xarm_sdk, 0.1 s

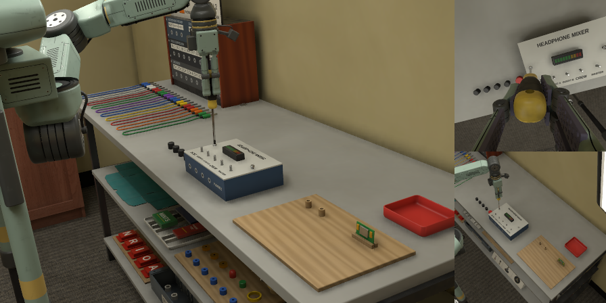R 665 135 224, 0 0 -100, -33 -94 0, 30. Base. Camera -8 -1182 576, 44 83 -34, 86 -50 -8
arm.set_servo_cartesian([664.9, 135.3, 223.5, 179.9, 0.2, -19.4])
arm.set_gripper_position(215)
base.move(0.0, 0.0, 0.0)

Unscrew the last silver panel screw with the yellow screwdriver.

arm.set_servo_cartesian([664.1, 136.1, 221.5, 179.9, 0.2, 10.2])
arm.set_gripper_position(133)
